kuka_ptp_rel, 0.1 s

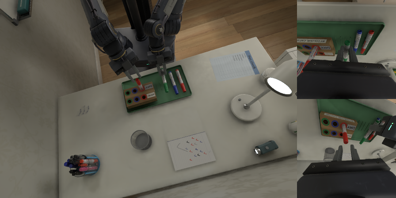R joints -77 31 -52 85 17 61 -14, 444 64 173, 28 31 -91, -61 79 8, 25. L joints 21 -5 46 126 -39 51 57, 368 175 75, 42 9 -90, -22 98 0, 15. Torso joints 277. Base. Camera 776 246 774, -35 -18 -92, -6 98 -17

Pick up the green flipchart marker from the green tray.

R: PTP_REL {A1 2.98, A2 0.65, A3 0.85, A4 -2.80, A5 2.58, A6 2.28, A7 0.98}
R: GRIP(33.8)
L: PTP_REL {A1 -0.27, A2 0.14, A3 -1.71, A4 -2.27, A5 1.81, A6 -0.45, A7 -6.99}
L: GRIP(0.0)
